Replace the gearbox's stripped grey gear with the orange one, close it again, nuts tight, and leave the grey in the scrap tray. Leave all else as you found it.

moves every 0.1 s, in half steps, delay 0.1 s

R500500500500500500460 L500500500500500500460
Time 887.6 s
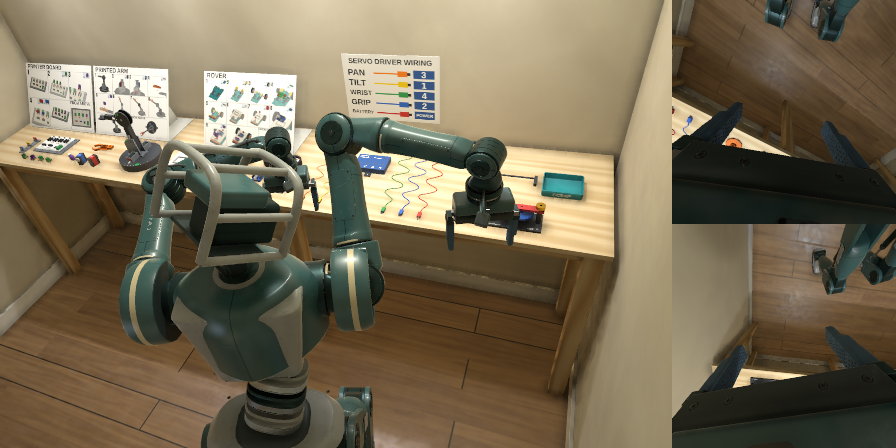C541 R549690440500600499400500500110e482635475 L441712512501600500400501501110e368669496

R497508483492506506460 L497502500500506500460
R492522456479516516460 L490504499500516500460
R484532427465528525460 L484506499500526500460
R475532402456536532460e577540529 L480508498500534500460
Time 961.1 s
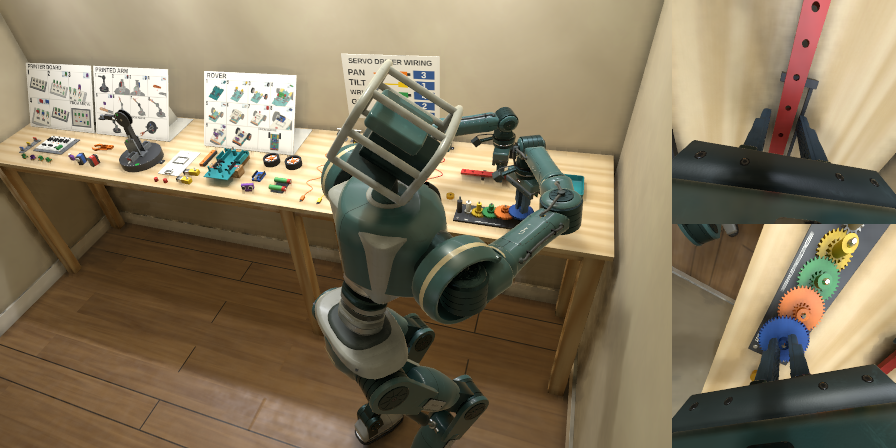C541 R603753536500600500463500593014e596691462 L599763590500600500536500593036e525705578

hold
hold
R500502500500500500520 L500500500500500500474
hold
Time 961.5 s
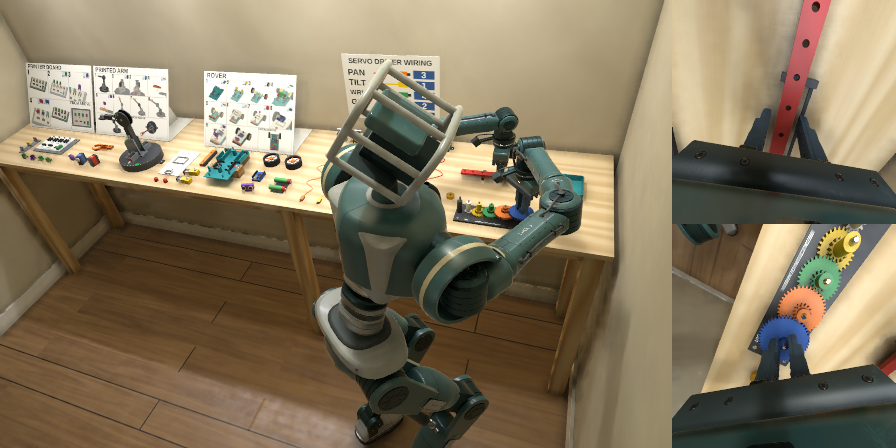C541 R603753536500600500463500593016e596691462 L599763590500600500536500593031e525705578

hold
hold
R500500500
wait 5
R500484500500500500503 L500488500
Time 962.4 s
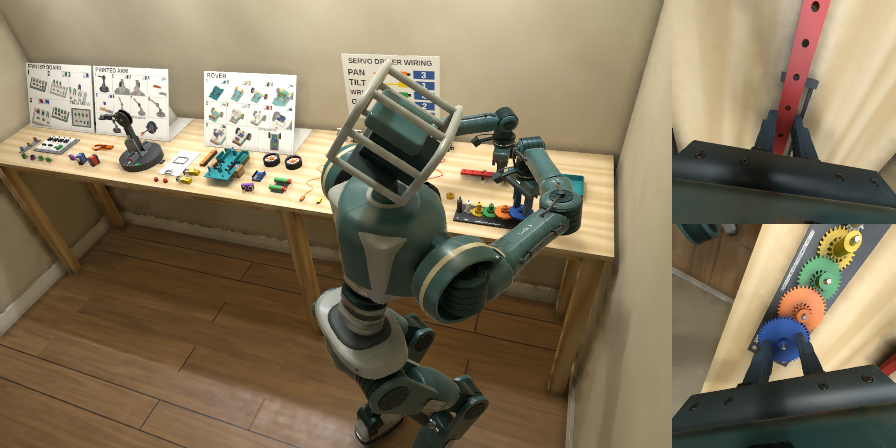C541 R603754536500600500463500593034e596691462 L599763590500600500536500593020e525705578

R501468499 L500474500
R508452497500496500500 L500458500e500476506
R520448491500490500500 L499448499e499472507
R549458480500482500500 L495432487e495470509
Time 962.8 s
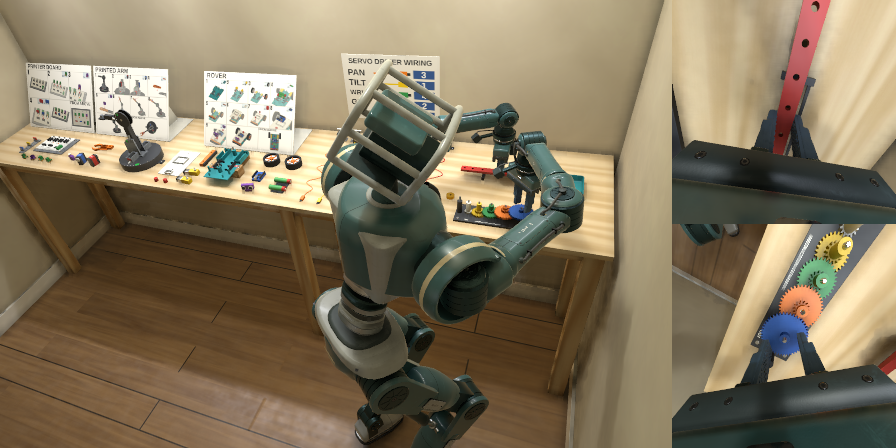C541 R604748536500600500462500593037e597688461 L599758590500600500536500593020e525702579

R580478468500476500500 L492426468e490470510
R597492462499472501500 L486442440
R597504462500472500500 L477470417
R577532471500476500500 L473490403
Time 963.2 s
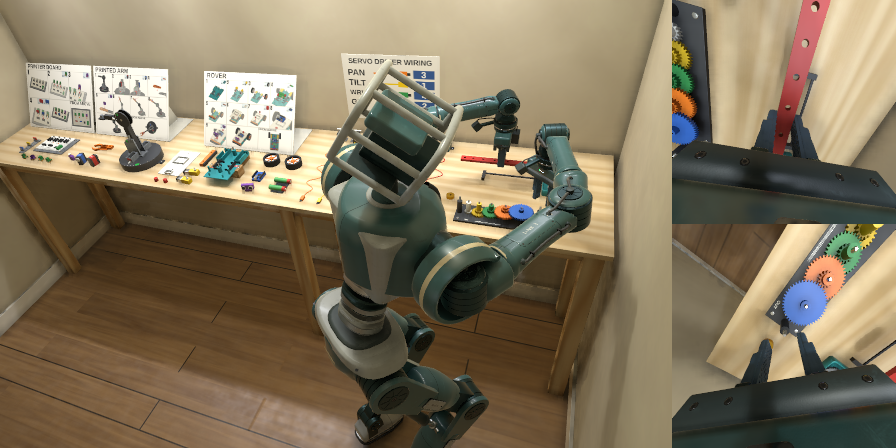C541 R621742529500600500446500584037e600686457 L597744582500600500536499593020e522697582

R553558479500482500500 L472498399
R525564491500488500500 L472502399
R508550497 L472500399
R501528501 L473500400
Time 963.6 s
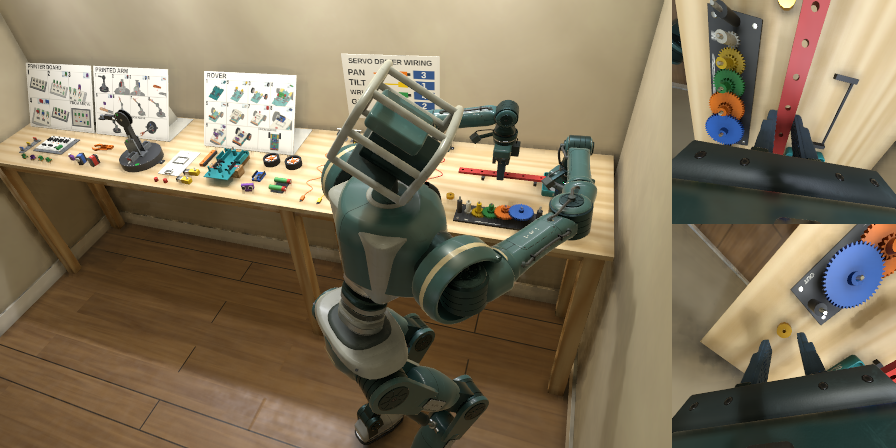C541 R630752525499600500437500578037e600691457 L592743564500600501536499593020e520699582

L475500407e513500493
L480508428e514502491
L487514452
L494520475
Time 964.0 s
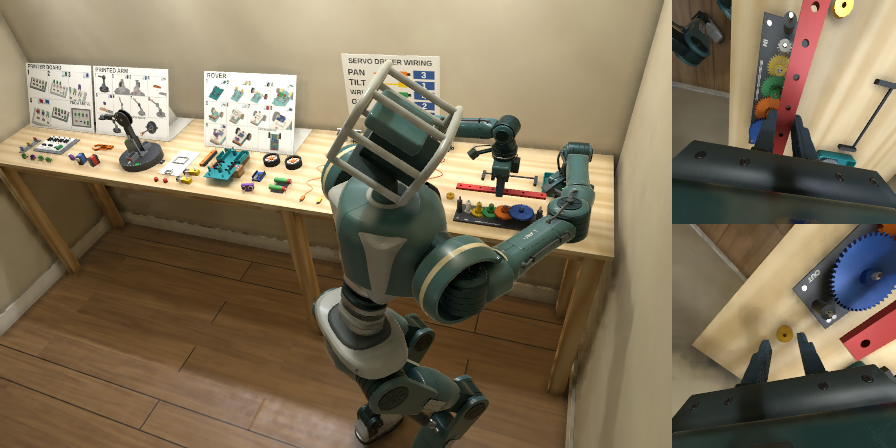C541 R630755525500600500437500577037e599693457 L588743545500600500536499593020e523700581

L498522493
L500524500
L500526503
L500524500
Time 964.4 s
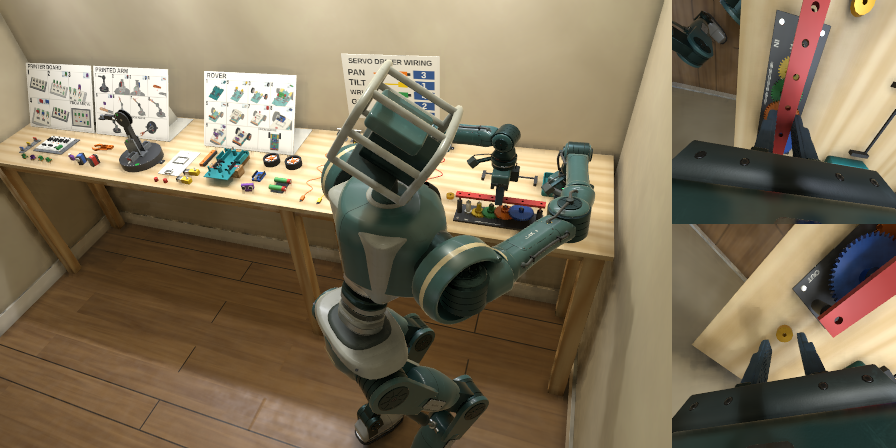C541 R630755525500600500437500577037e599693457 L587748542500600500536500593020e523703580

L500520500
L500514500
L500510500
L500506500
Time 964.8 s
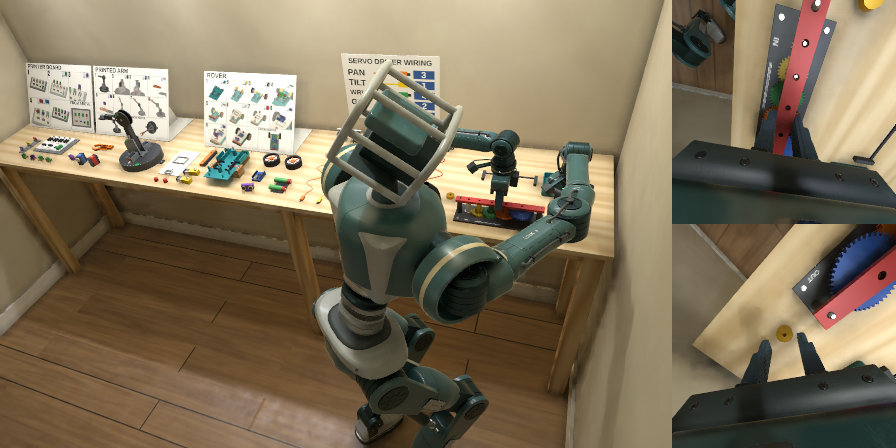C541 R630755525500600500437500577037e599693457 L587752542500600500536500593020e523704580

hold
hold
L500504500500500500516
L500502500
hold
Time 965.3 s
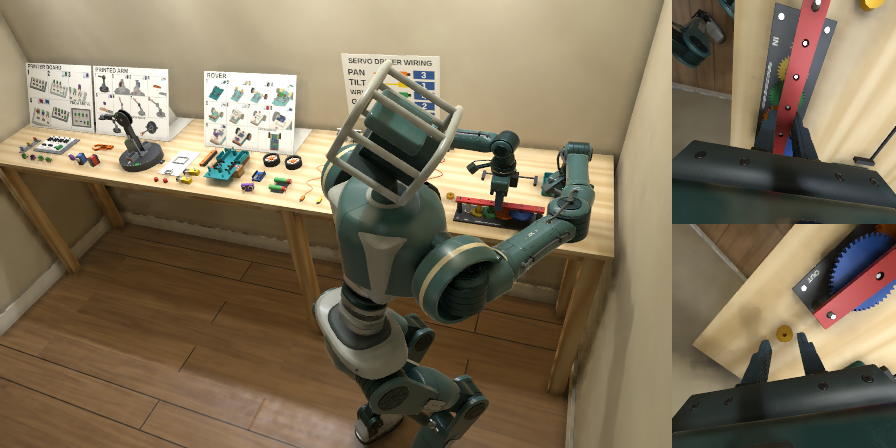C541 R630755525500600500437500577037e599693457 L587752542500600500536500593023e523705580

hold
R500504500 L500492500
R500512500 L500478500
R499524501 L494462506500498500500
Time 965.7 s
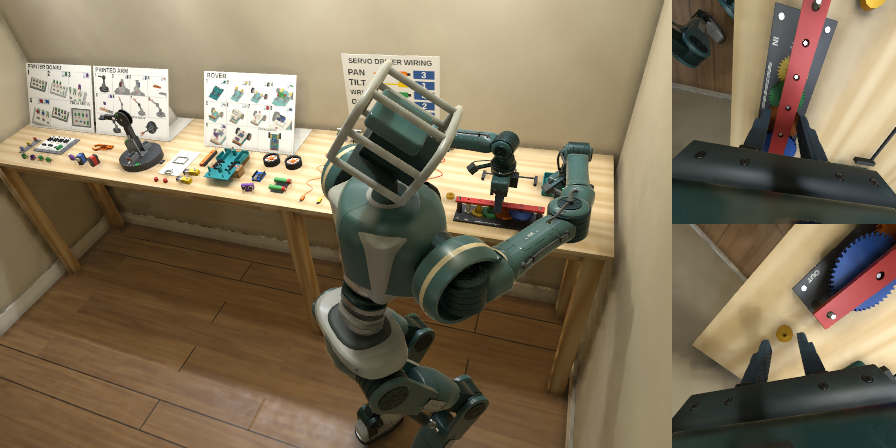C541 R630755525500600500437500577037e599693457 L587752542500600500536500593036e523704580

R499534501 L486452515500494500500
R499536501 L468460533500490500500
R500530500 L446478557500488500500
R500518500 L427492574500488500500
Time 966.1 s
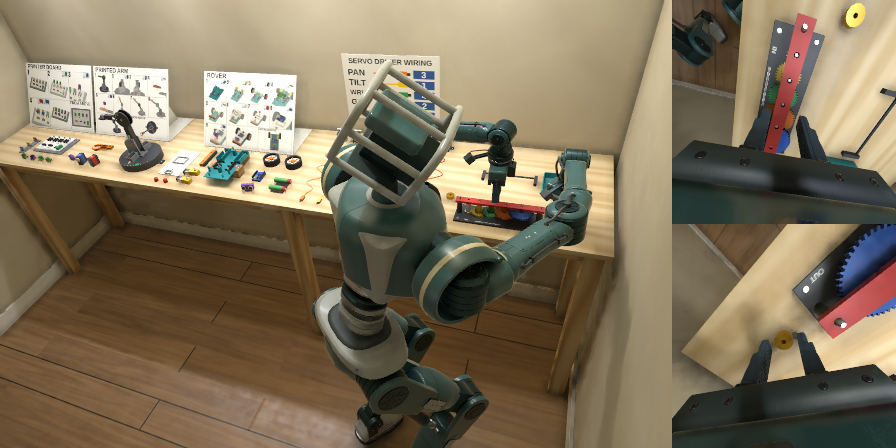C541 R630762525500600500437500577037e598697459 L582743547500600500531500595036e516701585

L421498580500488500500
L421500580499486501500
L423502578499486501500e400486524
L431518570500488500500e411488515
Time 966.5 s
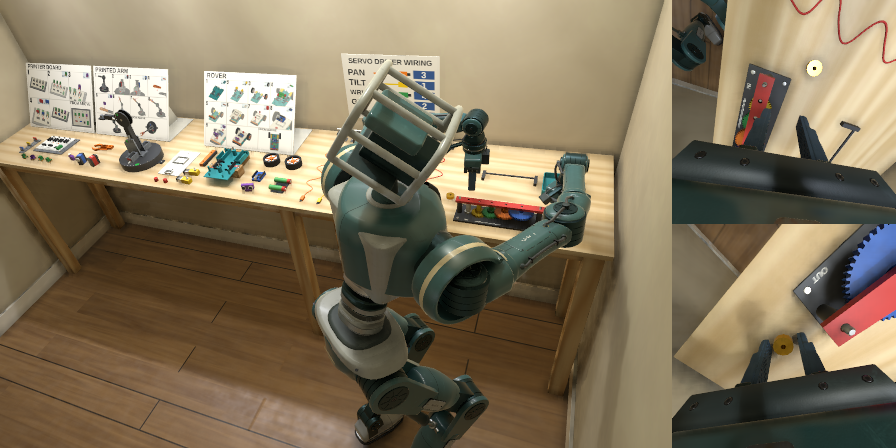C541 R630764525500600500437500577037e598698459 L568743561500600500524500597036e500700590

L448546552501490501500
L467562532500492503500
L486558515500494500500
L497540503
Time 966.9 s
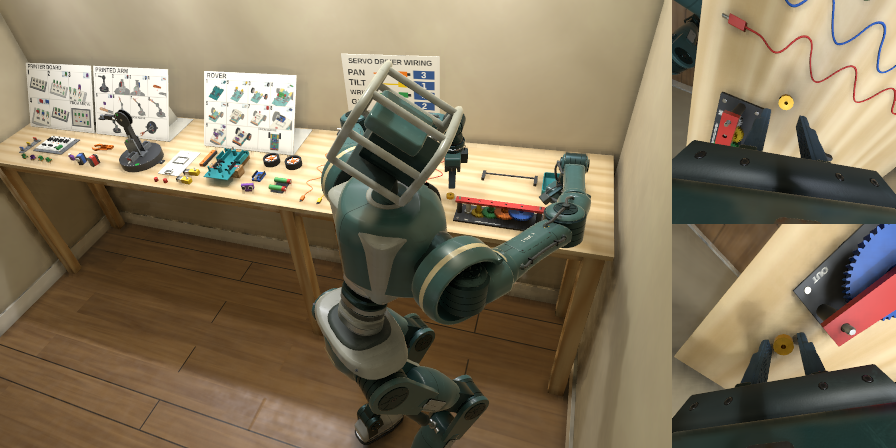C541 R630764525500600500437500577037e598698459 L556752573500600500516500599036e483701592

L500520500
hold
L500500500
hold
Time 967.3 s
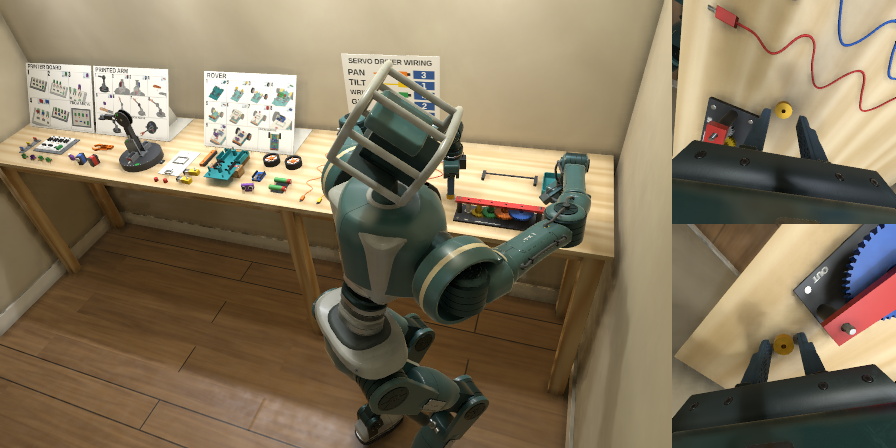C541 R630764525500600500437500577037e598698459 L556756573500600500515500599036e483702592

hold
R500500500500500500479 L500506500
L497516500500502500500
L497528500
L500536500
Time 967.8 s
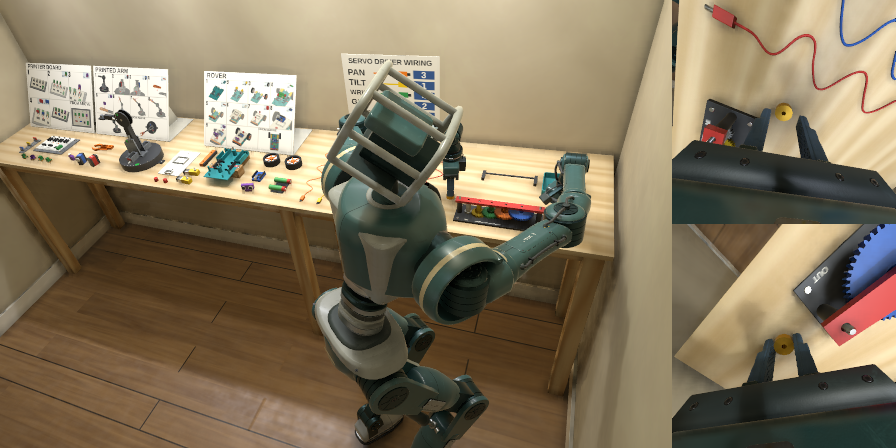C541 R630764525500600500437500577026e598698459 L556758573500600500515500599036e483702592

L500532500
L500524500
L500512500500500500500
L500504500
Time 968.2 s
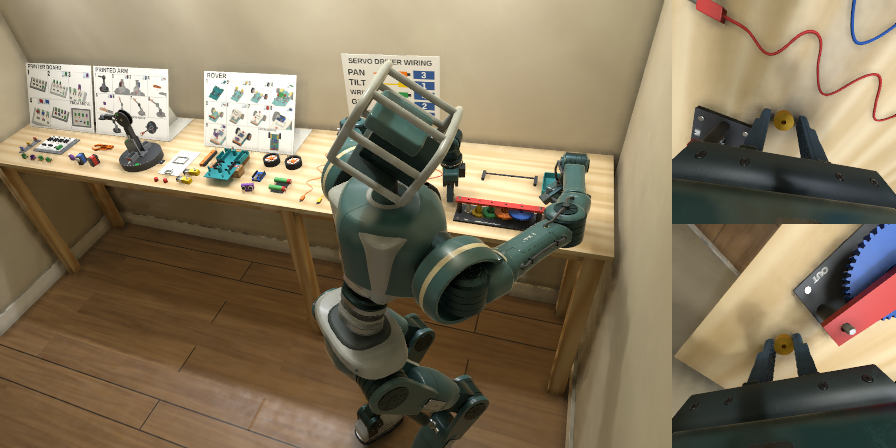C541 R630764525500600500437500577025e598698459 L556764573500600500515500599036e483704592

hold
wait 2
L500500500500500500479
hold
hold
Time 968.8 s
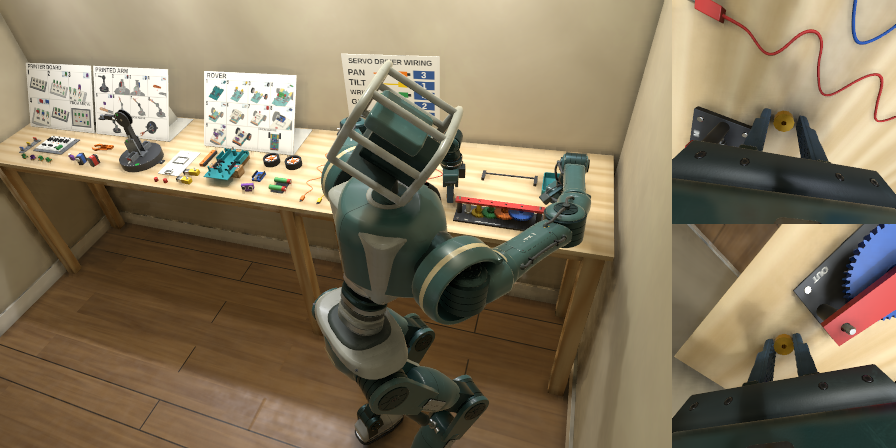C541 R630764525500600500437500577025e598698459 L556764573500600500516500599032e483704592

hold
hold
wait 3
R500488500 L500488500
R500476500 L500476500500496500500
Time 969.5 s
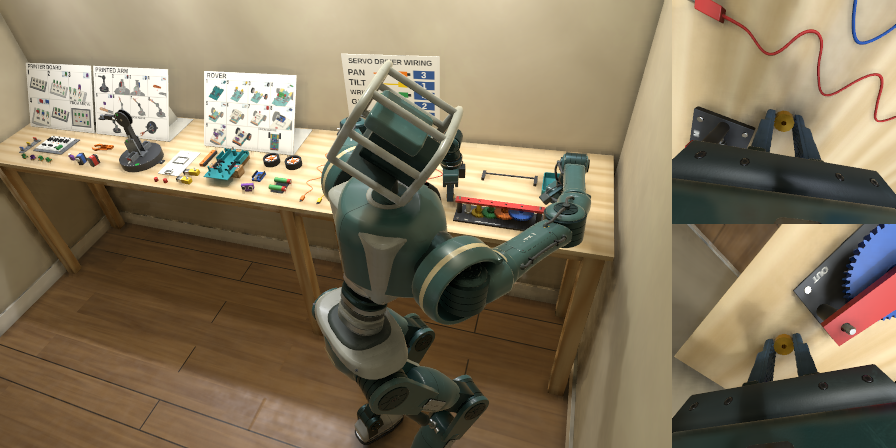C541 R630763525500600500437500577025e598698458 L556763573500600500516500599025e483704592

R500470500500498500500 L500464500500472500500
R500470500500496500500 L500458500500442500500
R500464500500494500500 L501450501500418500500
R500454500501492501500 L500444500500402500500e503478503
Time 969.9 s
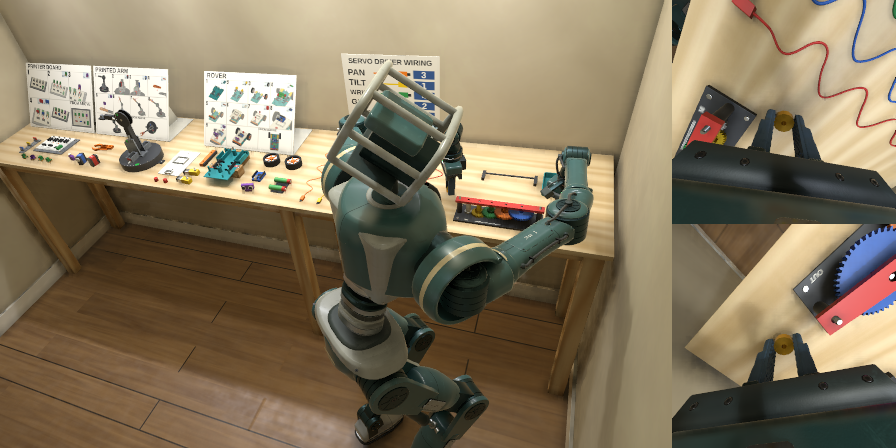C541 R630758525500600500435500576025e599695458 L556756573500600500488500599025e483703592

R500448500501490501500 L500440497500396500500
R500446500500488500500 L501444493500394500500
R492446503499484499500 L504454482500394500500
R479448508500478500500 L506466470500394500500
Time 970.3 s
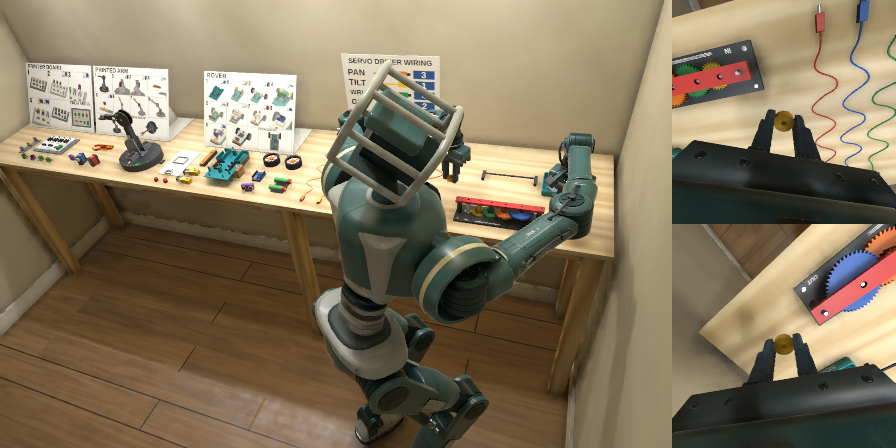C541 R630747525500600500430500571025e600690457 L556744572500600500424500565025e484699592

R461462512500472500500 L510478454500394500500
R451480517499468501500 L511490442500394500500
R447496518499468501500 L512498435500394500500e541506495
R454504517500470500500 L513504437500398500500e542504493
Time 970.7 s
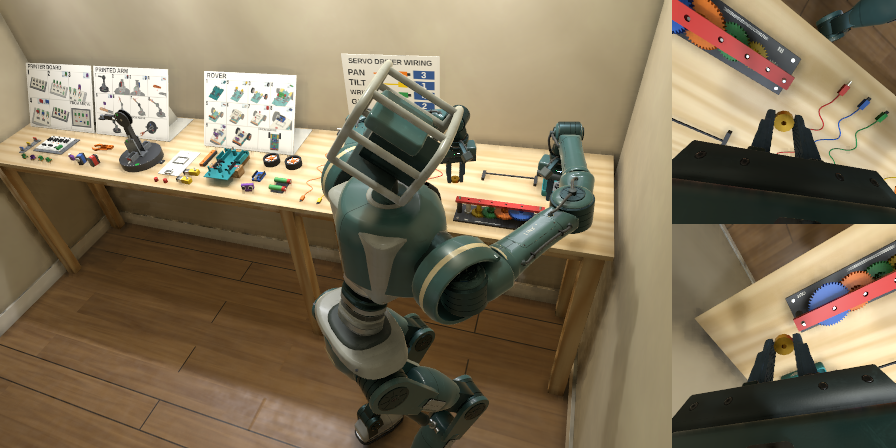C541 R620740529500600500415500553025e599685457 L558741560500600500401500485025e492700592

R466510512500478500500 L510510449500410500500e532504495
R479514508501484501500 L506516467500428500500
R489520503 L504520484499458499500
R496522502 L500522494
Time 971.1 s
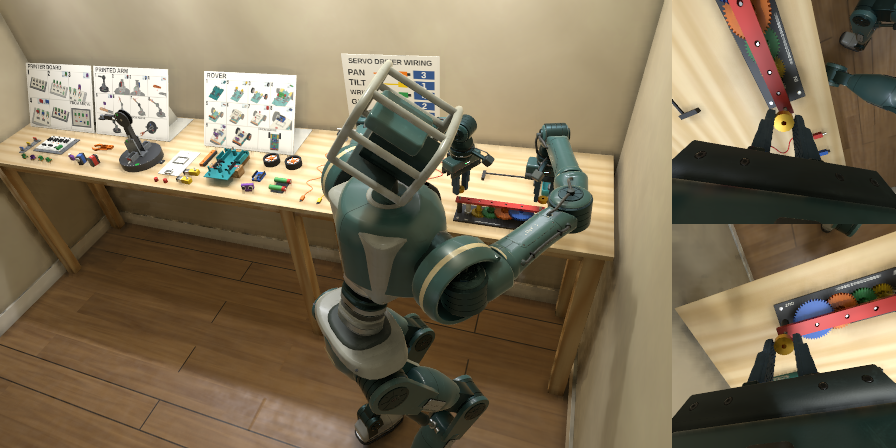C541 R615743531500600500409500541025e599687457 L560744552500600500421500439025e497701591

R500520500 L500520500
R500516500 L500518500500500500500
R500514500 L500514500
R500512500 L500512500
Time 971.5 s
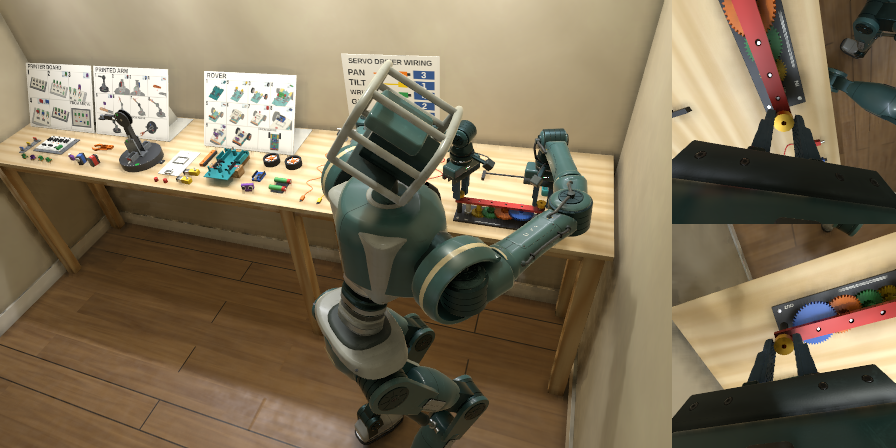C541 R615747531500600500409500542025e599689458 L560747552500600500422500438025e496703591

R500508500
L500504500
hold
hold
R500502500500516500500 L500504500500516500500
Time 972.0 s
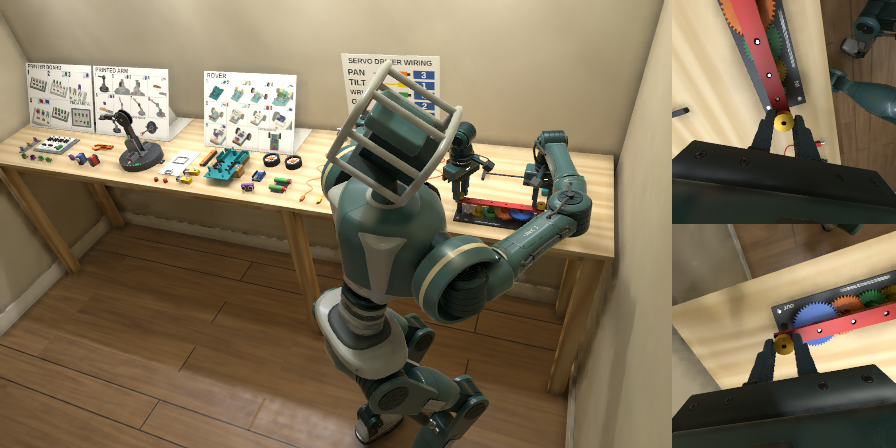C541 R615747531500600500409500542025e599689458 L560748552500600500422500438025e496703591

R500502500500538500500 L500504500500538500500
R500502500499570499500 L500504500500570500500
R501502499499596499500 L501504501500596500500
R501504499499610499500e499490501 L501504501500610500500
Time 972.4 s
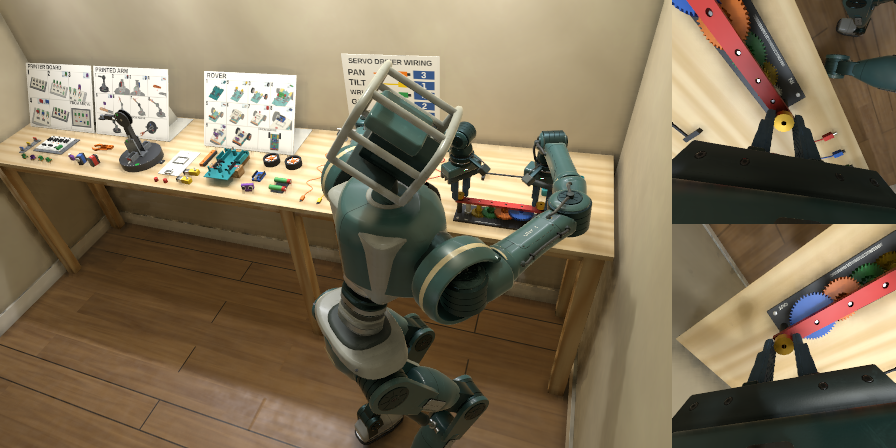C541 R615747531500600500437500577025e599689458 L560748552500600500402500478025e496703591

R501504499499612499500 L501504501500614500500e499494501
R501504499499612499500 L501504501500614500500
R501504499497612500500 L501504501500614500500
R501504499497612500500 L503504500500614500500
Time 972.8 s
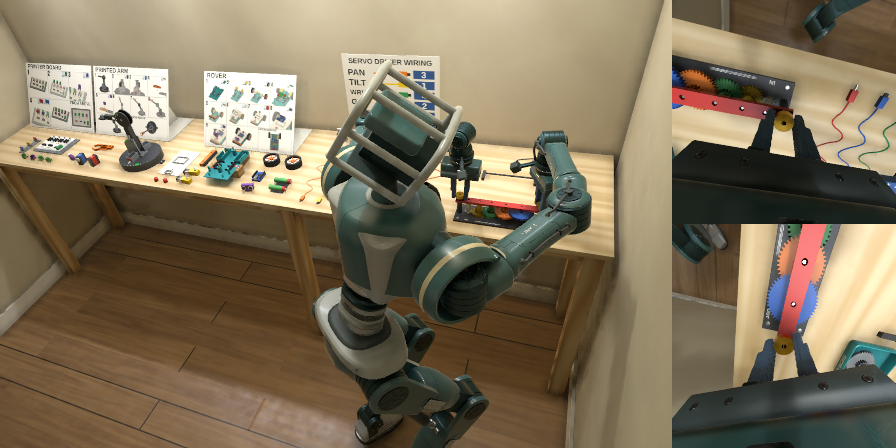C541 R615747531500600501501499600025e599687458 L560748552500600500411500546025e496702591

R501504499499614499500 L503504500500614500500
R501504499499614499500 L503504500500614500500e503492500
R501502499497612500500 L503504500500614500500
R501504499497612500500 L503504500500614500500
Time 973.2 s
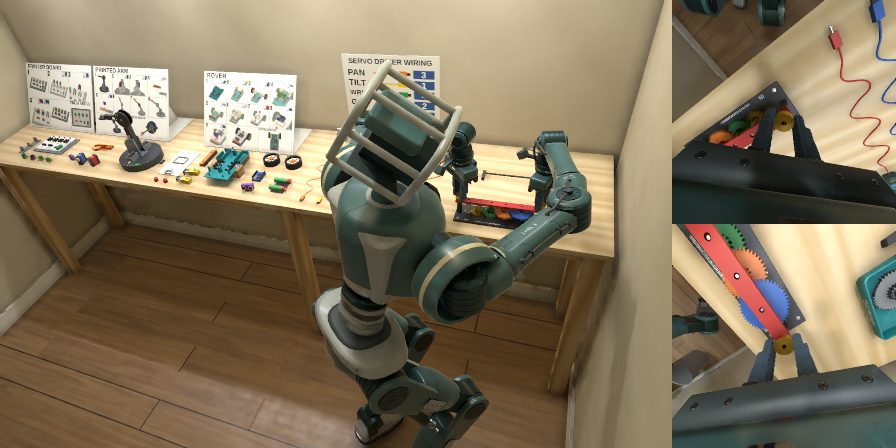C541 R615747531500600501580499560025e599686458 L560748552500600500482500598025e496701591

R500504497497614500500 L504504498500614500500
R500504497497614500500 L504504498500614500500
R500504497497612500500 L504504498500614500500
R500504497497612500500 L504504498500614500500
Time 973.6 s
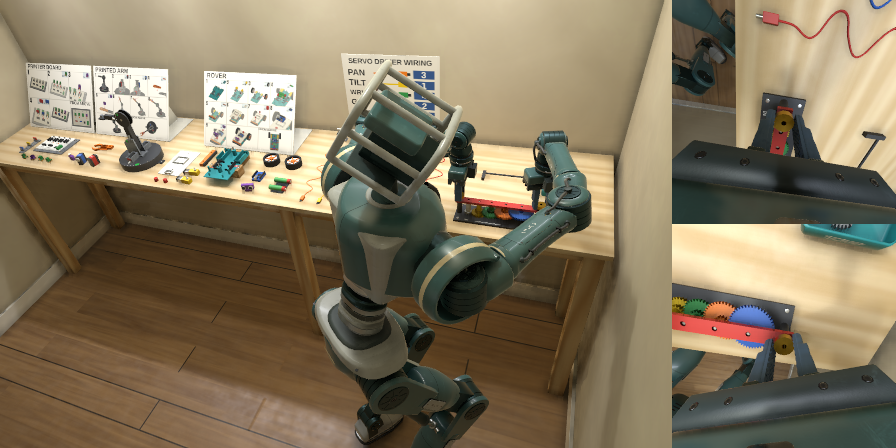C541 R615748531500600501600500493025e599686458 L560748553500600500550500587025e496701591

R500504497497612500500 L503504497500616500500e503492500
R500504497497614500500 L503504497499616501500
R500504497497614500500 L503504497499614501500
R500504497497612500500 L503504497500614500500
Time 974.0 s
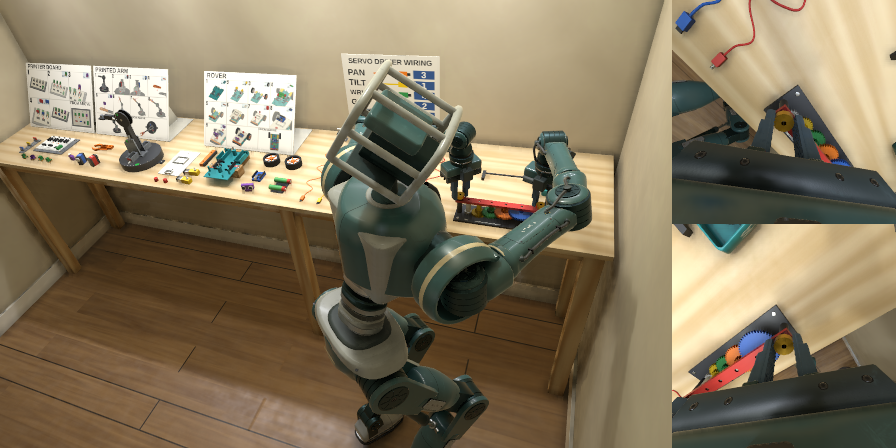C541 R615748531500600501556501417025e599685458 L560748553500600500599500514025e496700591

R500504497497612500500 L503504497500614500500
R500504497497612500500 L501504496499614501500
R500504497497614500500 L501504496499616501500e503496500
R500504497497612500500 L500504497499616501500
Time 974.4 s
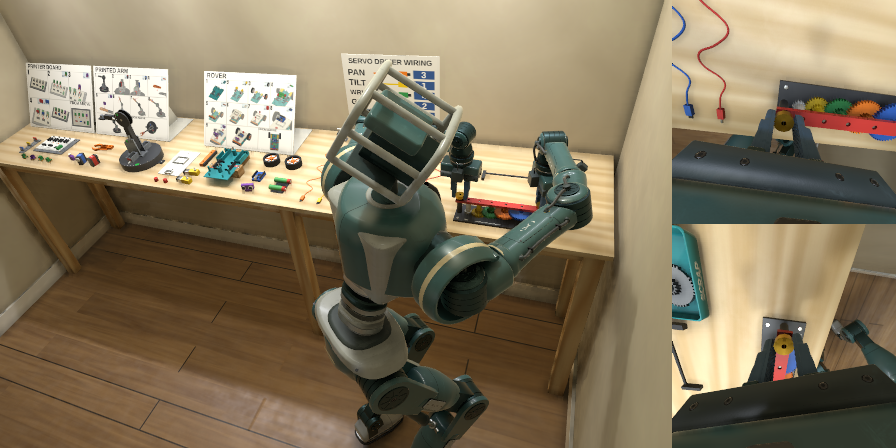C541 R615748531500600501489501401025e599684458 L560748553500600500584500446025e496700591

R500504497497612500500 L500504497499614501500
R500504497497614500500 L500504497499614501500
R500504497497614500500 L500504497499614501500e503494500
R500504497497612500500 L500504497499614501500
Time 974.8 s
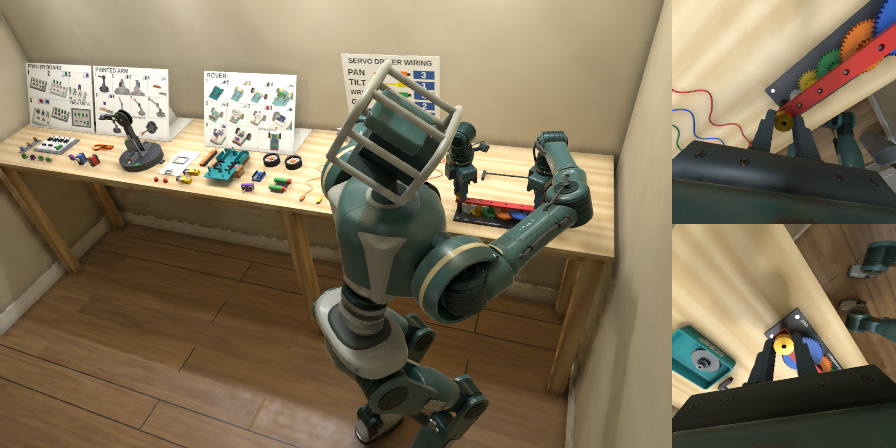C541 R615748531500600501420501440025e599683458 L560748553500600500519500402025e496699591

R500504497497604500500 L499504499500608503500
R500504497497568500500 L500504500501570501500
R501504499499528501500 L500504500500528500500
L500504500500506500500
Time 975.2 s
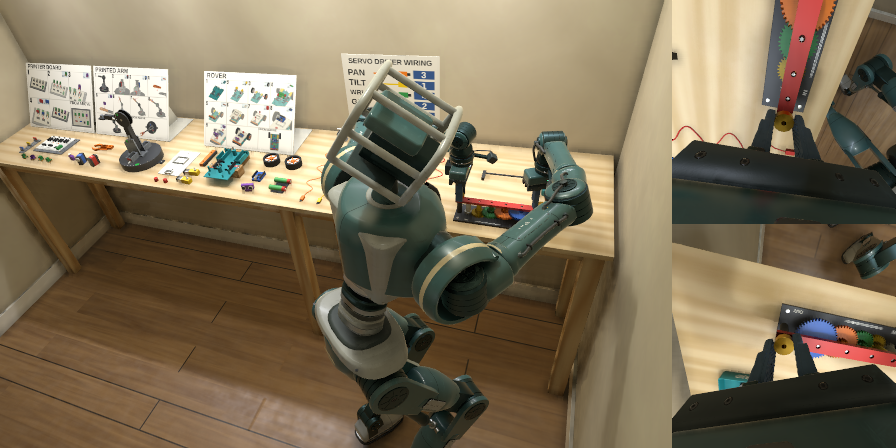C541 R615748531501600501400501496025e598682458 L560748552500600500460500408025e496698591

hold
R501504499499498501510 L500504500500500500510
R501504499499496501508 L500504500500498500508
R500502500499488501500 L500502500500490500500
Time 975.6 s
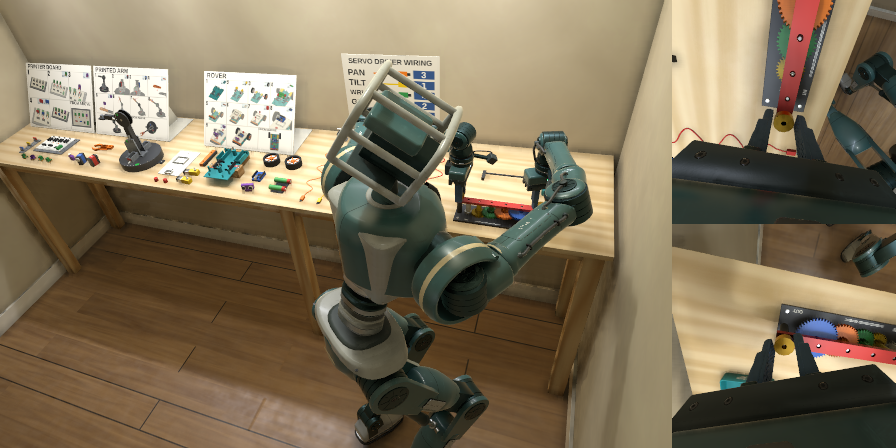C541 R615748531500600500400500496035e598682459 L560749552500600500460500408033e496698591

R499498499500450500500 L500500500500452500500
R499500499500410500500 L500500500500412500500
R500500500500390500500 L500500500500390500500e500498500
R500500503500388503500 L500500500500386500500
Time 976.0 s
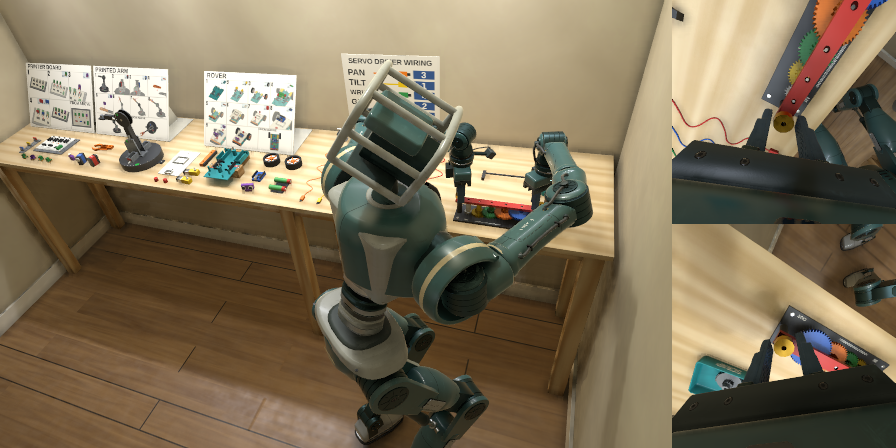C541 R615748531500600500416500446033e598683458 L560749552500600500511500401033e496699591

R500500500501386501500 L500500500500386500500
R500500500501386501500 L500500500500386500500
R500500500500386500500 L500500500500386500500
R500500500500386500500 L500500500500386500500
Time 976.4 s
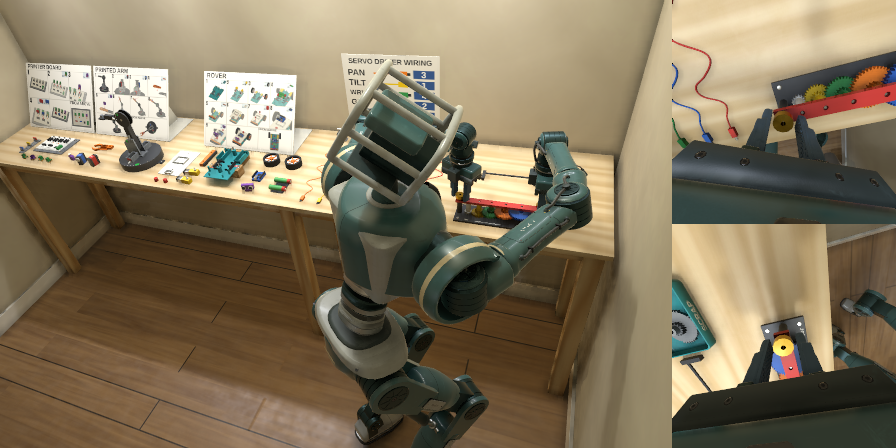C541 R615748531500600500482500402033e599684458 L560748552500600500580500441033e496700591

R500500500501386501500 L500500500500386500500e504498498
R500500500501386501500 L501500499500386500500
R500500500501386501500 L500500500500386500500
R500498500500386500500 L500500500500386500500
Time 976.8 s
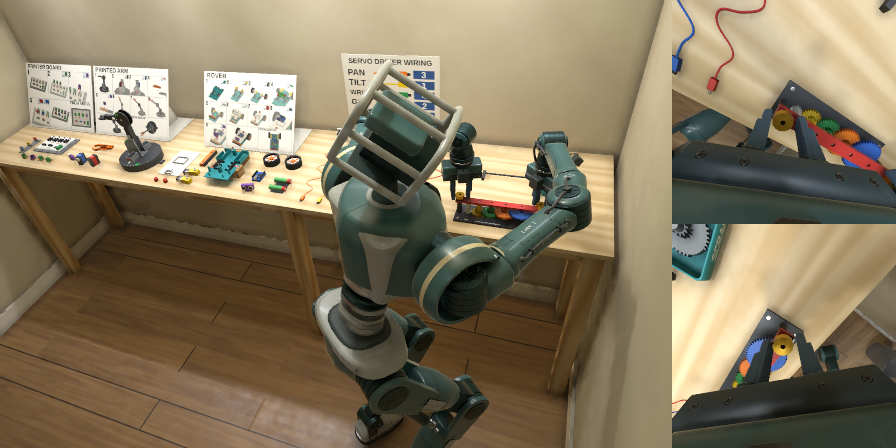C541 R615748531500600500552500414033e599685458 L560748552500600500600500508033e496700591

R500500500500386500500 L500500500500386500500
R500500500501386501500 L500500500500386500500e500498500
R500500500501386501500 L500500500501386501500
R500500500501386501500 L500498500500386500500
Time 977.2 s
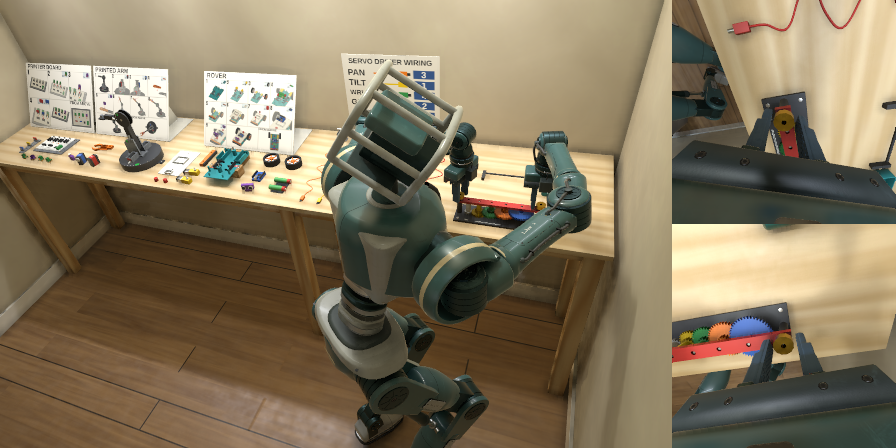C541 R615748531500600500598500479033e599686458 L560748552500600500562500578033e496701591

R499500501500386500500 L500500500500386500500
R501500501500386500500 L499500501500386500500
R500500500501386501500 L500500500500386500500
R500500500500386503500 L500500500500386500500e500498500
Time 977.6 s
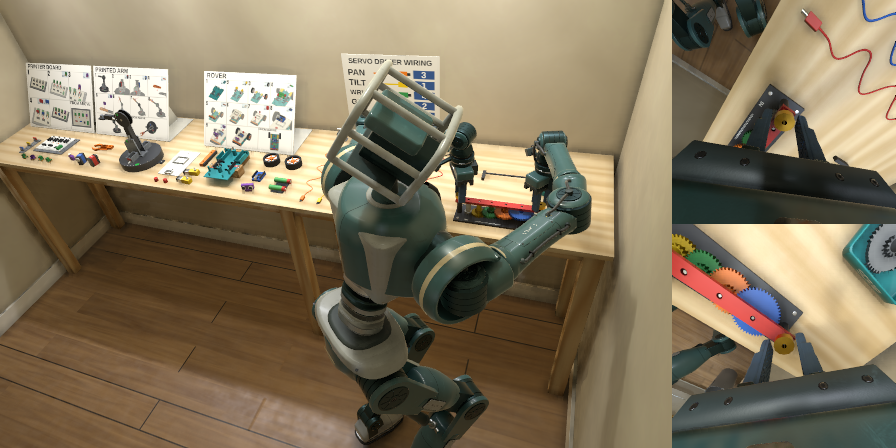C541 R615748531500600500582500557033e599687458 L560748552500600500485500599033e496701591

R500500500500386500500 L500500500500386500500
R500500500500386500500 L500500500500386500500
R500500500501386501500 L500500500500386500500
R500500500500386503500 L500500500500386500500
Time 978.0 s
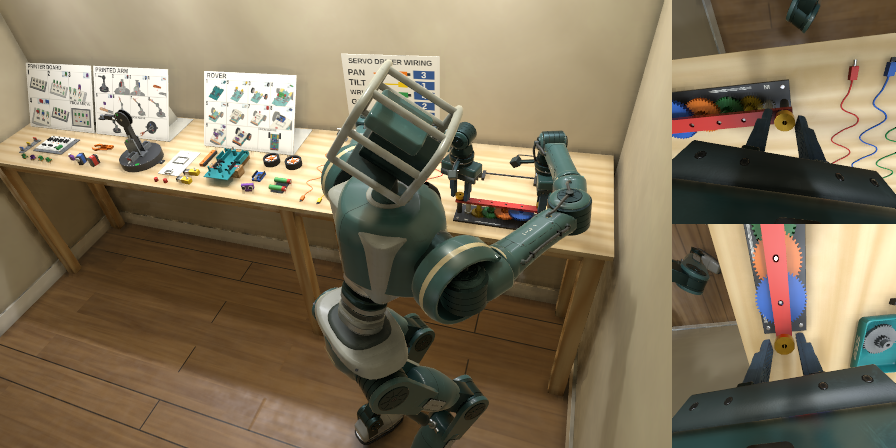C541 R615748531500600500514500599033e599688458 L560748552500600500418500557033e496702591

R500500500500386500500 L500500500501386499500
R500500500500386500500 L500500500501386499500e500498500
R500500500501386501500 L500500500500386500500
R500500500501394501500 L500500500500394500500
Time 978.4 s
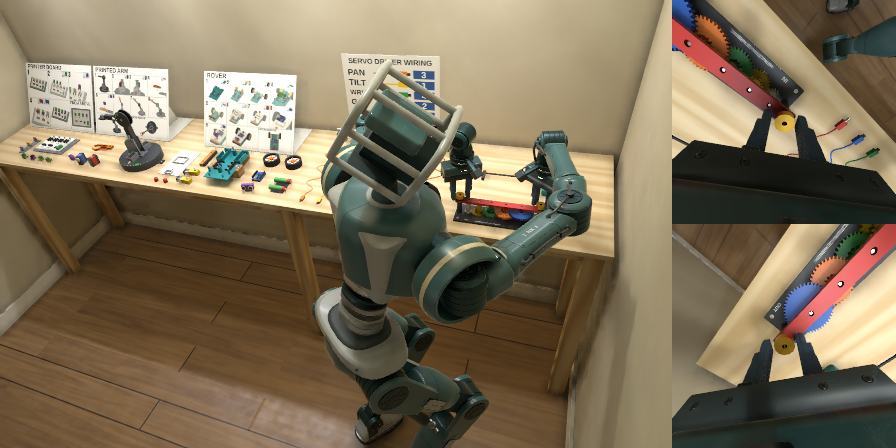C541 R615748531500600500429500571033e599689458 L560748552500600500405500468033e496703591

R500500500500432500500 L500500500500432500500
R500500500500472500500 L499500499500474500500
hold
L500500500
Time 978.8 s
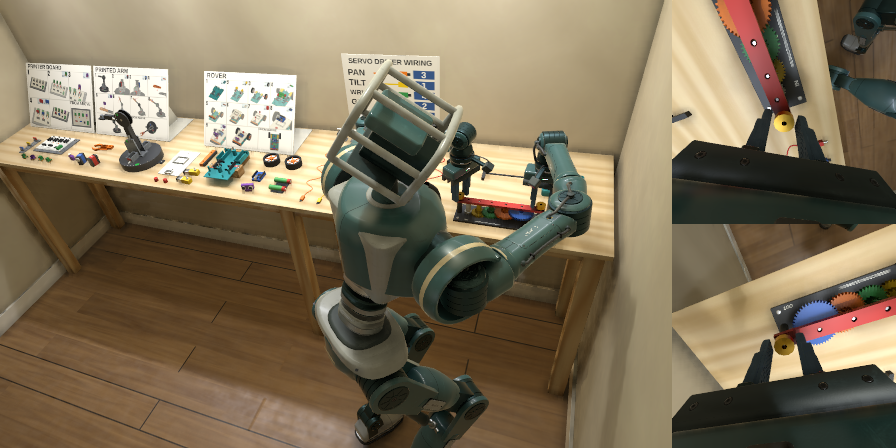C541 R615748531500600500411500546033e599689458 L560748552500600500419500441033e496703591

R500500500500502500483 L500500500500500500483
R500500500500504500500 L500500500500502500500
R500500500500512500500 L500500500500512500500
R500500500499548499500 L500500500500550500500
